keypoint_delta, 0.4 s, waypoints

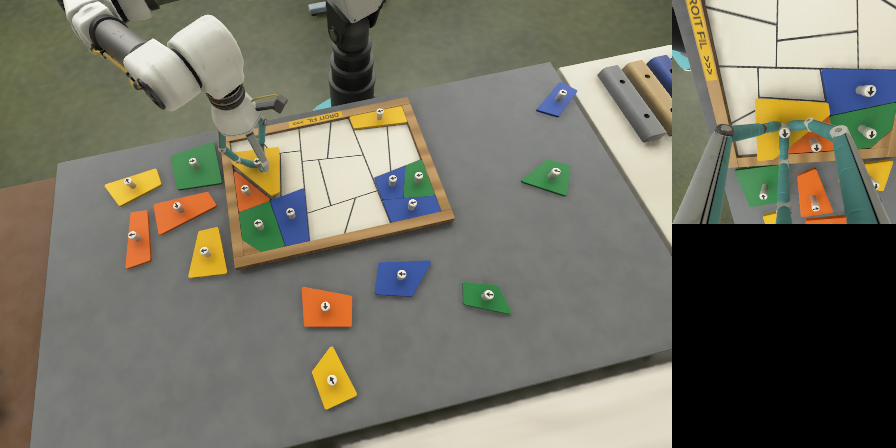R -195 653 417, 0 100 0, -37 0 -93, 10, tips 0 -11 199, 10 6 199, -10 6 199. Base. Camera 700, -3 92 38, 100 4 0

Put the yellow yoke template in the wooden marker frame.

R501504501495500489502500507t500504499i493495497m505499499
